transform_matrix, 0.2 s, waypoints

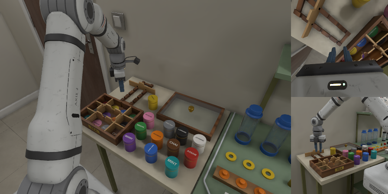R 555 301 90, -1 0 -100, -69 -72 0, 24. Base. Camera 53 -271 627, 60 50 -63, 61 -79 -5
matrix: 0.720 -0.694 -0.007 0.555 -0.694 -0.720 0.002 0.301 -0.007 0.004 -1.000 0.090; gripper: 0.024
base: 0.000 0.000 0.000

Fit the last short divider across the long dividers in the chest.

matrix: 0.538 -0.843 -0.007 0.595 -0.843 -0.538 0.003 0.296 -0.007 0.004 -1.000 0.090
